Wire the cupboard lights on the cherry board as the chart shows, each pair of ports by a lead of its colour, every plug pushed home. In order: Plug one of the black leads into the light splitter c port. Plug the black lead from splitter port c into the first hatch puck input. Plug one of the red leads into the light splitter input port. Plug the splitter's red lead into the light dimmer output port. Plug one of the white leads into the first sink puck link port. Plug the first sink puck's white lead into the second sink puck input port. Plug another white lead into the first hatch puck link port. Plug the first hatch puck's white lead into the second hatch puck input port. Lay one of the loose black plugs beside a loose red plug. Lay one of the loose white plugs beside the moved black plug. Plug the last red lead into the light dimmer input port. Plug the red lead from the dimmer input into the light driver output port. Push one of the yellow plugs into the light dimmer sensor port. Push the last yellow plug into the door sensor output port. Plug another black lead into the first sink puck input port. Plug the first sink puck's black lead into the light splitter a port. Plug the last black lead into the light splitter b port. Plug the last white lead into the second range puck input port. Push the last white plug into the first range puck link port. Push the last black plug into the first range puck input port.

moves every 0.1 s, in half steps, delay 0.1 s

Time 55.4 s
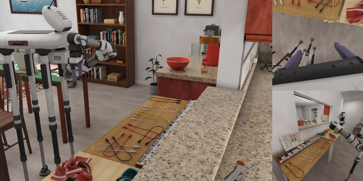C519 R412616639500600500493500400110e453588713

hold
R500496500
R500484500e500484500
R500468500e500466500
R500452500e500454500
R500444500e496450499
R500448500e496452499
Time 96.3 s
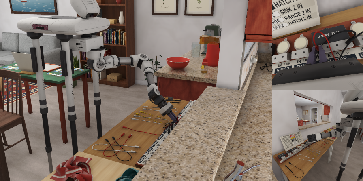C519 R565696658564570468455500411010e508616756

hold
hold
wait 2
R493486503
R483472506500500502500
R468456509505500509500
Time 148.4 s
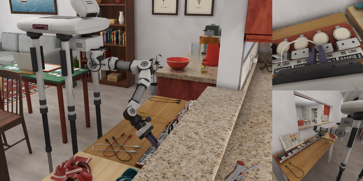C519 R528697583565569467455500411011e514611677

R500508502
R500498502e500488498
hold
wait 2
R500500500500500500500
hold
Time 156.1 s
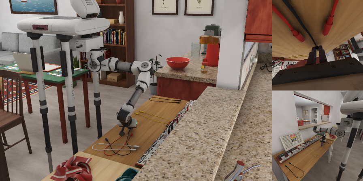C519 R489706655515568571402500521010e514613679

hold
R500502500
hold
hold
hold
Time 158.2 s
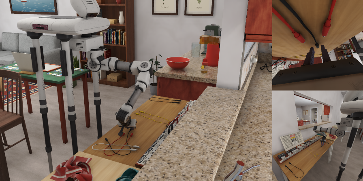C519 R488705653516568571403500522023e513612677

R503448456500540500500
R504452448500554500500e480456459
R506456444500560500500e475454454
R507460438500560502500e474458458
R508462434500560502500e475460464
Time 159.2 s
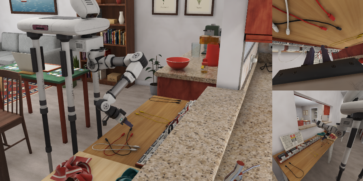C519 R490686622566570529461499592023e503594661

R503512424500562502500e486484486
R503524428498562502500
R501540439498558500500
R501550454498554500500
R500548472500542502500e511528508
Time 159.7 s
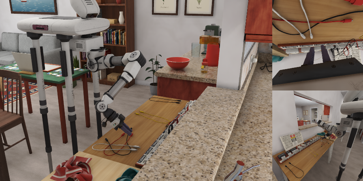C519 R491690606571570495507499600023e500592658

R500538486500528502500e521536519
R501524496e516530515
R500512500
R500504500
hold
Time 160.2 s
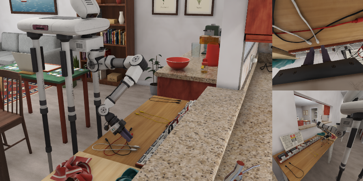C519 R491698602568571480528500596023e503598660

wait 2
R512512498
R525524494500498500500
R533532493500496500500
R531532493
R525530496500496500500
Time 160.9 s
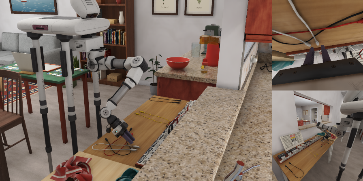C519 R495702601568571481527500596023e504601660

R516528498e507534507
R509520497e510536512
R504514501e506528511
Re505516507
R498504500
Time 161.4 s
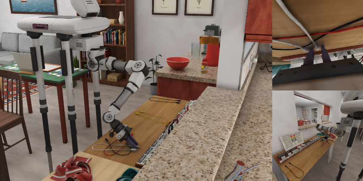C519 R499708600568571483525500597023e505608662

hold
hold
hold
R500502500500500500476
hold
hold
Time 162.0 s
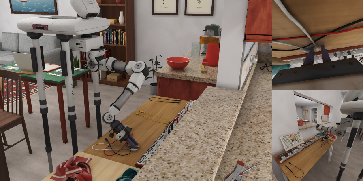C519 R499708600569570482525500597023e506609662

hold
hold
R500502502
hold
hold
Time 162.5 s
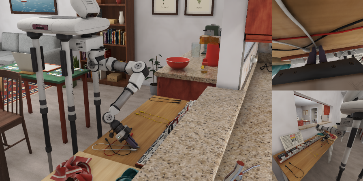C519 R499708600569570482525500597010e506609662

hold
hold
hold
hold
R500490502
R501476506500496500500
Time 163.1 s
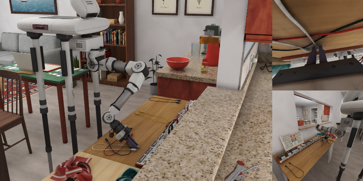C519 R499708600569570482525500597010e506609662

R502454514500486500500
R503440533500472498500e503468509
R503434559500460498500e506466515
R505436586503452496500e512472526
R507448604503448496500e519482537
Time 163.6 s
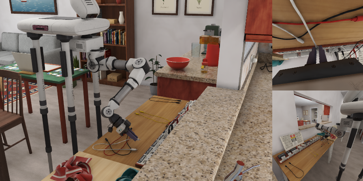C519 R499697607571570494509500600010e507603665

R505468614503446496500e520496541
R504492620503446496500e520506541
R502508620503446496500e514496530
R501530615503446496500e511508524
R500548605501446496500e515532533
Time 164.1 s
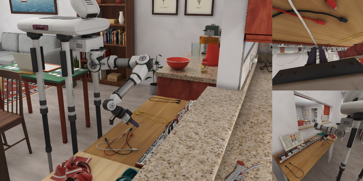C519 R501690632569568523469499595010e512601675

R500562583501446496500e514560528
R498562556503448496500
R496552530502460498500
R498540514500472498500
R499526506
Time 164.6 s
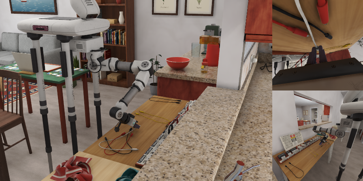C519 R500704653552566554428499570010e514613680

R500516502
R500508500
hold
hold
hold
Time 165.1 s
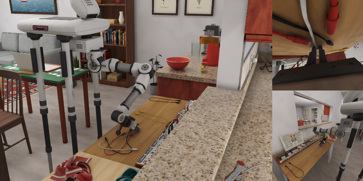C519 R500708654549565557424500565010e514617680

R500500500500500500514
hold
hold
hold
hold
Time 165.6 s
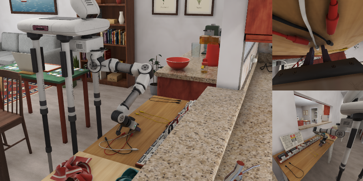C519 R500708654549565557424500565024e514617680

hold
hold
hold
hold
R495488495e497488491
R490474488e493468479
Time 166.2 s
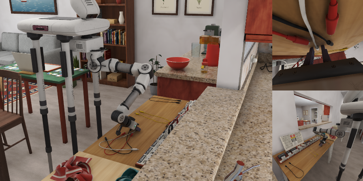C519 R500708654549565557424500565024e514617680

R479456477498496502500e491450468
R466444469498494502500
R448432454497494504500e477438452
R432428441497494504500e460424429
R416440429496492501500e448438415
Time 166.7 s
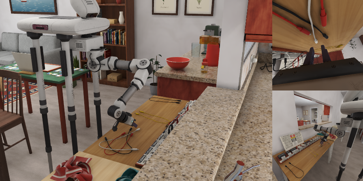C519 R494697647547567558422500563024e511606672

R408466427496492501500e451484422
R424510442497492504500e459520435
R447544462497492504500
R474552482497492504500
R489540494497494504500
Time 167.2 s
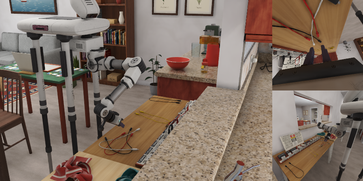C519 R474692633542569559418500558024e500602655

R498522500498496502500
R500512500
R500504498
hold
hold
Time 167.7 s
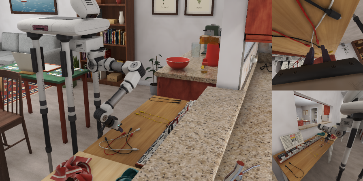C519 R473698632539571559417500555024e500607654

R500500500
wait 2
R508504515500502500495
R518512531500504500500
R522526540500506500500
R523538538e512510516
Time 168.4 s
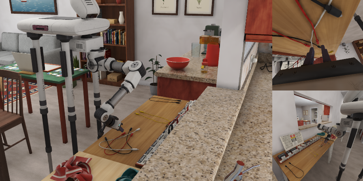C519 R475699634540571558417500556024e501607656

R515538524500504500500
R508532511500504500500
R502522502500504500500
R502514500
R500506500
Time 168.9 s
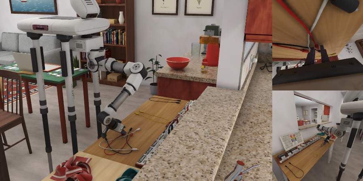C519 R478707640542571557420500559019e503610658

hold
hold
R500500500500500500481
hold
hold
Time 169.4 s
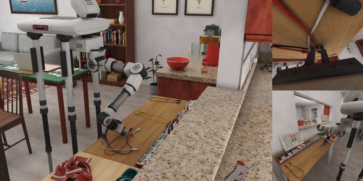C519 R478708640542571557420500560019e503611658

hold
hold
hold
hold
hold
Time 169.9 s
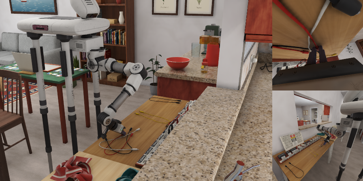C519 R478708640542571557420500560010e503611658

R500490500
R504476503498498500500
R511458510490492499500
R523444520481484495500
R547432537471474492500e543420591
R569428553465470491500e546406624
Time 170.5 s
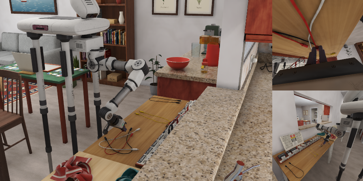C519 R480701641540574554417505555010e507604664

R585434565463468490500e540408650
R592444573463468490500e534438675
R596456575463468490500e522464689
R600464578461468490500e506488699
R602470578461468490500e487500696
